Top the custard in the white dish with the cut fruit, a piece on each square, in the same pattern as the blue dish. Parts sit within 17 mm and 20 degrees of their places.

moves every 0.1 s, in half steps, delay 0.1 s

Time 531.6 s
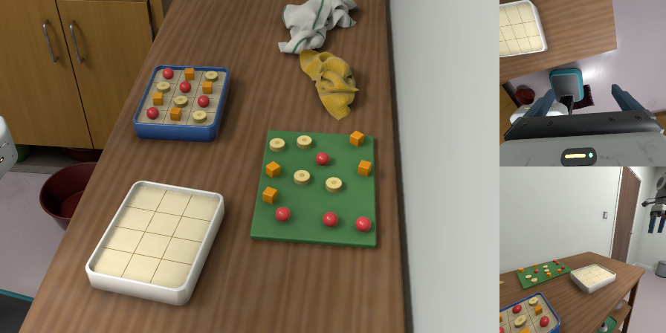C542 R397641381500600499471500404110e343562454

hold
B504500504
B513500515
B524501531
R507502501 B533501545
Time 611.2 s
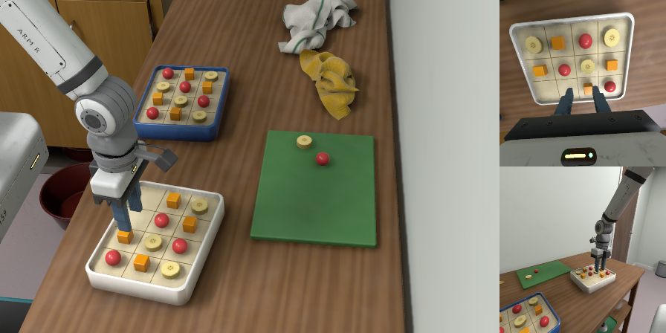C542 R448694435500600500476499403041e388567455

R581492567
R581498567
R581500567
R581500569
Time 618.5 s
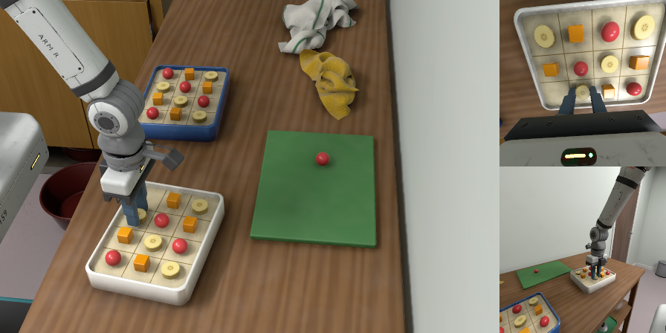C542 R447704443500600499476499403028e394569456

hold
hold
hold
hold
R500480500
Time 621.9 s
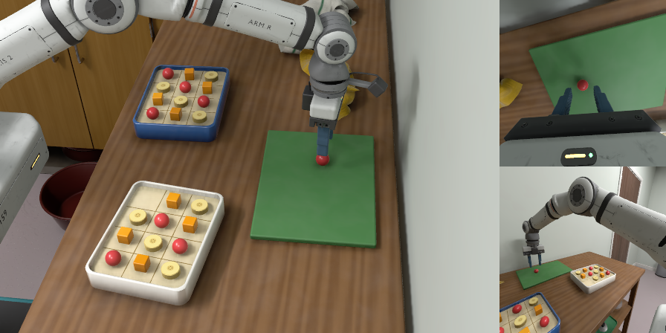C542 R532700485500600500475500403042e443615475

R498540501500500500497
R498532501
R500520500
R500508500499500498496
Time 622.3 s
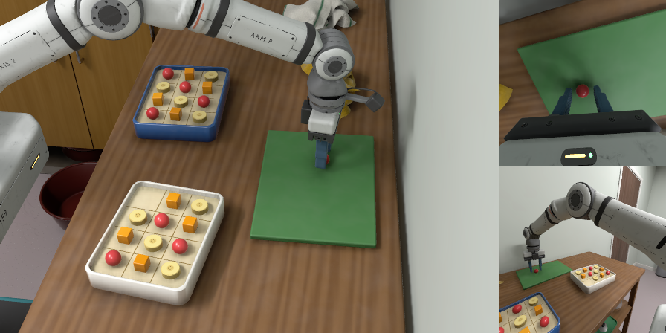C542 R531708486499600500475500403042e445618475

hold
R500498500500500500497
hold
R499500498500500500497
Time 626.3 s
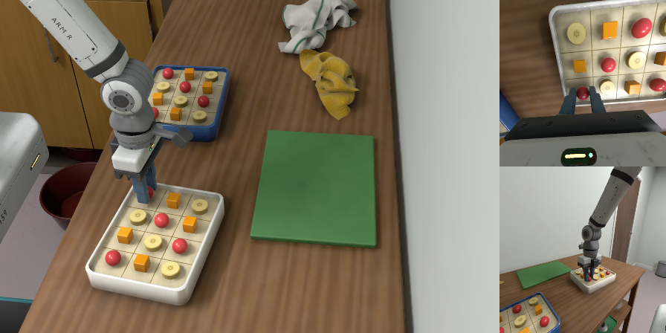C542 R450703455500600500475500403025e395569461

R500508500500500500509
hold
hold
hold
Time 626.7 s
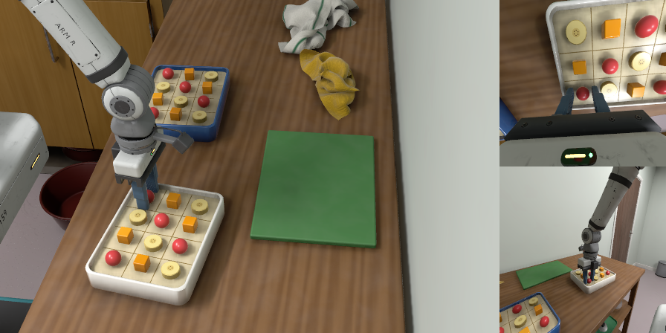C542 R450705455500600500475500403034e397570461

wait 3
R500484500
R499466498500500500540
R496440495500500500540
R497422488500500500540
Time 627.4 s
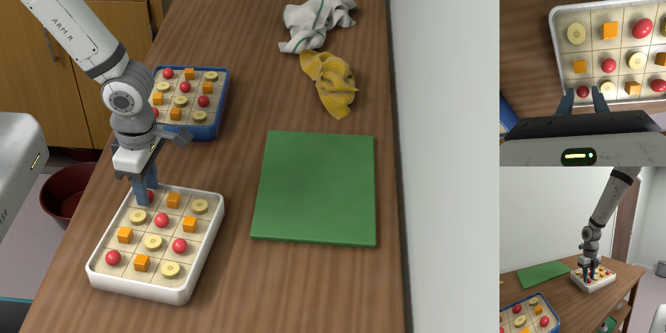C542 R450701455500600500475500403034e394569461

R496414476500500500540
R492416463500500500540
R491426451500500500540
R487438445501500502540
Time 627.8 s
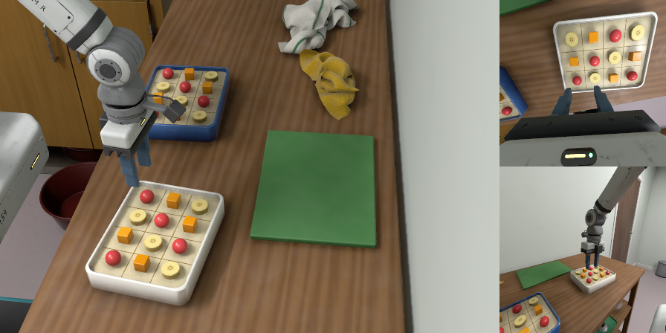C542 R449683450500600500475500403047e380564462

R491452451501500502540
R493464458500500500540
R494476471498500501536
R495486481
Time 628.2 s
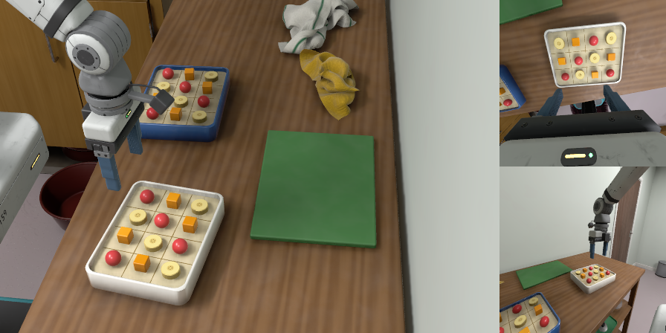C542 R447672439500600501475501403083e372562461

hold
R499498498
hold
hold
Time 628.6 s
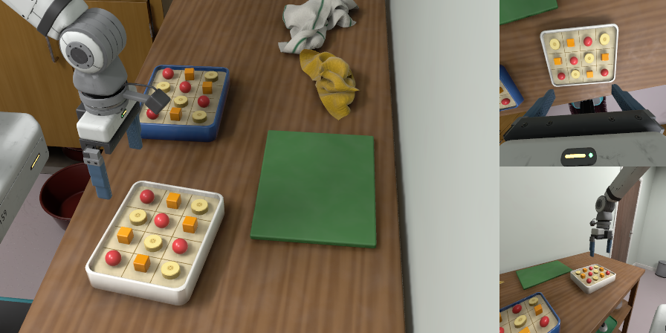C542 R446671437500600500475500403110e371562460

hold
hold
hold
hold
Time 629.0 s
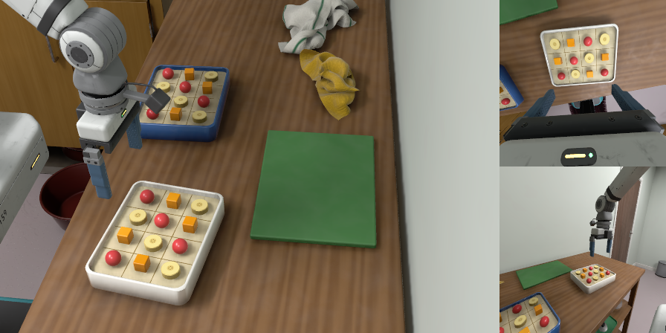C542 R446670437500600500475500403110e371562461

hold
hold
hold
hold
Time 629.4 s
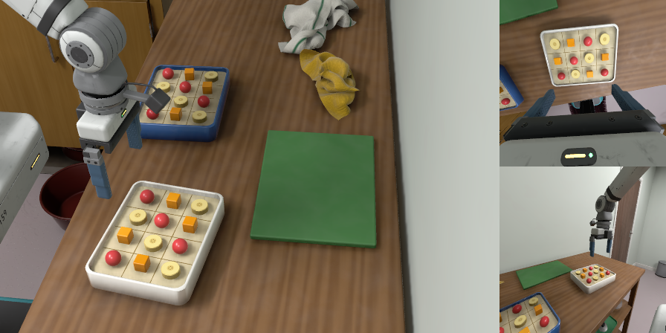C542 R446670437500600500475500403110e371562461

done
